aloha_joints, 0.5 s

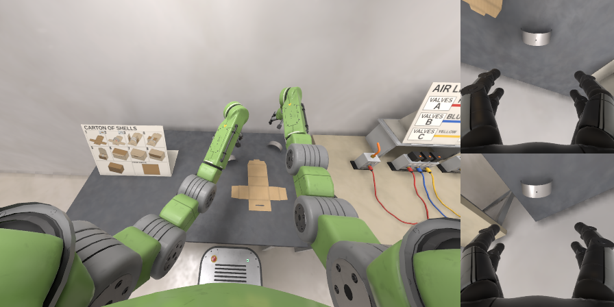R joints 3 44 29 24 142 91 90, 764 -274 204, 34 -19 -92, 48 88 0, 122, tips 18 -69 147, 18 69 146, -18 69 146, -18 -69 147. L joints -23 22 34 57 26 -123 -3, 641 38 204, 32 16 -93, -44 90 0, 121, tips 18 69 146, 18 -68 147, -18 -68 147, -18 69 146. Torso joints 833. Base. Head 2 54. Camera 108 1 820, 58 2 -81, 4 -100 0
[-0.397, 0.383, 0.602, 1.002, 0.462, -2.149, -0.052, 0.96, 0.018, 0.069, 0.146, 0.018, -0.068, 0.147, -0.018, -0.068, 0.147, -0.018, 0.069, 0.146, 0.047, 0.765, 0.512, 0.423, 2.486, 1.596, 1.565, 0.97, 0.018, -0.069, 0.147, 0.018, 0.069, 0.146, -0.018, 0.069, 0.146, -0.018, -0.069, 0.147, 0.833, 0.000, 0.000, 0.000, 0.037, 0.943]

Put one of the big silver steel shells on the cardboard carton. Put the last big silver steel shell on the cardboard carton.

[-0.396, 0.384, 0.591, 1.008, 0.459, -2.143, -0.055, 0.96, 0.018, 0.069, 0.146, 0.018, -0.068, 0.146, -0.018, -0.068, 0.146, -0.018, 0.069, 0.146, 0.046, 0.761, 0.512, 0.424, 2.488, 1.591, 1.568, 0.96, 0.018, -0.069, 0.146, 0.018, 0.068, 0.146, -0.018, 0.068, 0.146, -0.018, -0.069, 0.146, 0.779, 0.000, 0.000, 0.000, 0.036, 0.943]
